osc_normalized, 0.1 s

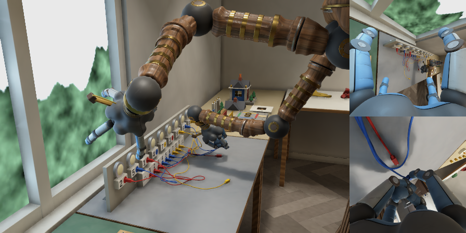R 582 -378 63, -45 -46 -76, -53 -55 64, 0, tips 0 18 152, 18 1 179, 0 -24 110, -9 -1 176. L 704 454 439, 61 -61 -51, 56 -13 82, 195, tips 0 110 179, 110 0 179, 0 -110 179, -110 0 179. Base. Camera 186 1275 747, 37 -88 -29, -93 -38 -3

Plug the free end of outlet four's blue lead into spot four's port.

[0.045, 0.079, 0.024, 0.002, -0.001, 0.165, 1.00, 0.000, 0.000, 0.000, 0.000, 0.000, 0.000, 0.000, 0.000, 0.000, 0.000, 0.000, 0.000, 0.000, 0.000, 0.000, 0.000, 0.000, 0.000, -1.00, 0.000, 0.000, 0.000, 0.000, 0.000, 0.000, 0.000, 0.000, 0.000, 0.000, 0.000, 0.000, 0.000, 0.000, 0.000]
